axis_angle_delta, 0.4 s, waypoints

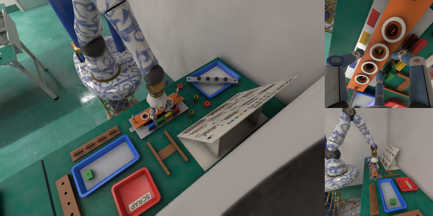R 406 110 48, -1 0 -100, 100 0 -1, 66, tips 0 -46 146, 32 21 145, -32 21 145. Base. Camera 746 -61 678, -46 26 -85, 56 82 -5

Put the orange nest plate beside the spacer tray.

position: 0.1 0.0 0.6; gripper: 4.7; thumb: 0.0 2.0 -0.4; index: -0.8 -1.5 -0.3; middle: 0.8 -1.6 -0.3
base: 0.0 0.0 0.0
